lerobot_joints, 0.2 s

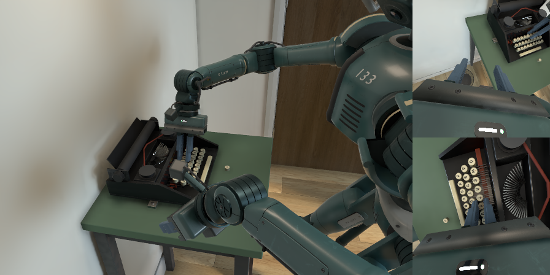R joints 73 21 -76 80 -96 76 -35, 519 -6 857, 2 36 -93, 100 0 2, 13. L joints 112 88 -116 129 -103 42 14, 442 282 945, 60 -36 -71, -52 -85 -1, 60. Torso joints 337. Base. Camera 282 700 1444, 19 -79 -58, -98 -22 -3
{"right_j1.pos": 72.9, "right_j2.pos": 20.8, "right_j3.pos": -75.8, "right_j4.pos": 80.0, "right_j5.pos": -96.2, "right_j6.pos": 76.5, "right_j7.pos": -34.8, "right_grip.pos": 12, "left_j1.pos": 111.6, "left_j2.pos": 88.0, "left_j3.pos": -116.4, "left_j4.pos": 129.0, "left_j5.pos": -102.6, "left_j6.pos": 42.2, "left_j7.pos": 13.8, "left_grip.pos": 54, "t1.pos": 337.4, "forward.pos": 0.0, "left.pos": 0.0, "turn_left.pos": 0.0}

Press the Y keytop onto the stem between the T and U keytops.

{"right_j1.pos": 72.7, "right_j2.pos": 20.0, "right_j3.pos": -76.6, "right_j4.pos": 78.7, "right_j5.pos": -96.1, "right_j6.pos": 77.3, "right_j7.pos": -34.9, "right_grip.pos": 0, "left_j1.pos": 111.7, "left_j2.pos": 87.8, "left_j3.pos": -116.3, "left_j4.pos": 128.8, "left_j5.pos": -102.2, "left_j6.pos": 42.4, "left_j7.pos": 13.7, "left_grip.pos": 54, "t1.pos": 336.0, "forward.pos": 0.0, "left.pos": -0.2, "turn_left.pos": 0.0}
